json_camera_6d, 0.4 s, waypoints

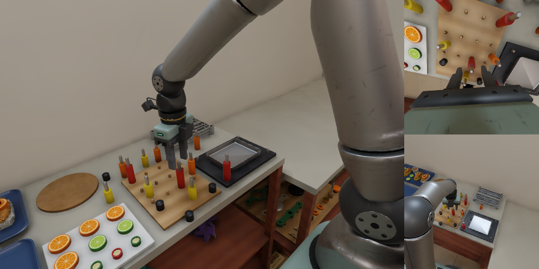R -66 70 655, 5 88 47, 49 -43 76, 44. Base. Camera 471, -5 -88 -47
{"arm": {"position": [-0.066, 0.070, 0.655], "rotation": [-0.869, -0.193, 0.455, 0.492, -0.431, 0.757], "gripper": 0.044}, "base": [0.000, 0.000, 0.000]}

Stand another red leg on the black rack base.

{"arm": {"position": [-0.063, 0.108, 0.677], "rotation": [-0.869, -0.192, 0.455, 0.492, -0.431, 0.757], "gripper": 0.044}, "base": [0.000, 0.000, 0.000]}
